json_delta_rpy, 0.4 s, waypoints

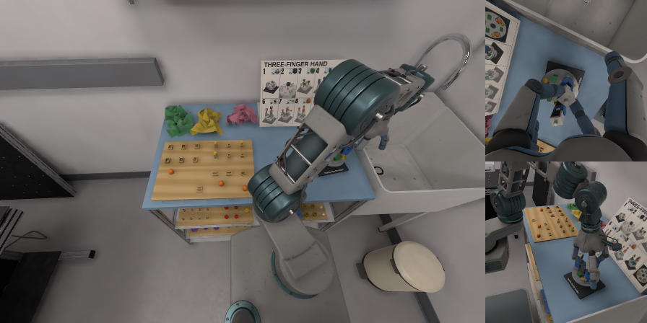R 460 -275 172, 15 -5 -99, -93 33 -16, 19, tips 0 -18 156, 98 0 156, 0 20 156, -98 0 156. Base. Head -2 57. Camera 10 161 731, 55 -2 -83, -3 -100 0

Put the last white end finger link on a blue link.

{"arm": {"position": {"x": 5.2, "y": -2.9, "z": -5.2}, "rotation": {"roll": 2.8, "pitch": 7.6, "yaw": 0.2}, "grip": 0.03, "thumb": {"thumb_x": 0.0, "thumb_y": 18.0, "thumb_z": -10.0}, "index": {"index_x": -0.1, "index_y": 0.0, "index_z": 0.0}, "middle": {"middle_x": 0.0, "middle_y": -33.0, "middle_z": -22.0}, "ring": {"ring_x": -0.1, "ring_y": 0.0, "ring_z": -0.1}}, "base": {"forward": 0.1, "left": 0.0, "turn_left": 0.0}, "head": {"pan": -0.1, "tilt": -0.1}}
